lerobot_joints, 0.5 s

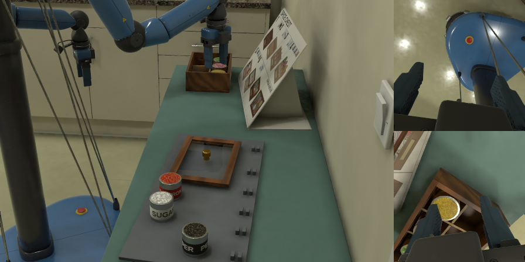R joints -8 20 91 0 -111 82, 548 -146 958, 1 0 -100, -96 -28 -1, 55. L joints 0 -44 124 0 -81 0, 165 216 827, 0 0 -100, 0 -100 0, 94. Torso joints 762. Base. Camera -162 -1616 1542, 35 81 -46, 92 -40 1
{"right_j1.pos": -8.4, "right_j2.pos": 20.4, "right_j3.pos": 91.4, "right_j4.pos": 0.0, "right_j5.pos": -111.1, "right_j6.pos": 82.3, "right_grip.pos": 58, "left_j1.pos": 0.1, "left_j2.pos": -43.5, "left_j3.pos": 124.4, "left_j4.pos": 0.0, "left_j5.pos": -80.9, "left_j6.pos": -0.2, "left_grip.pos": 100, "t1.pos": 761.5, "forward.pos": 0.0, "left.pos": 0.0, "turn_left.pos": 0.0}

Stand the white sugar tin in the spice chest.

{"right_j1.pos": 5.2, "right_j2.pos": 6.2, "right_j3.pos": 111.3, "right_j4.pos": 0.0, "right_j5.pos": -111.5, "right_j6.pos": 68.8, "right_grip.pos": 72, "left_j1.pos": 0.1, "left_j2.pos": -43.5, "left_j3.pos": 124.4, "left_j4.pos": 0.0, "left_j5.pos": -81.0, "left_j6.pos": -0.2, "left_grip.pos": 100, "t1.pos": 761.6, "forward.pos": 0.0, "left.pos": -0.1, "turn_left.pos": 0.0}
